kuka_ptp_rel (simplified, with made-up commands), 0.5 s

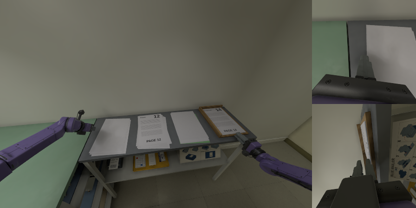R joints 73 87 55 72 -120 59 96, 504 -647 905, 100 3 -7, -7 -1 -100, 13. L joints 86 56 80 75 75 49 -7, 689 357 931, 55 -15 -82, -27 -96 -1, 0. Torso joints 779. Base. Camera 136 -13 1510, 80 -12 -59, -15 -99 0

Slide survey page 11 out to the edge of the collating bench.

R: PTP_REL {A1 0.75, A2 2.82, A3 0.40, A4 3.49, A5 -0.45, A6 -2.19, A7 -0.90}
L: PTP_REL {A1 0.21, A2 0.54, A3 -0.17, A4 2.39, A5 -1.30, A6 -0.57, A7 2.19}
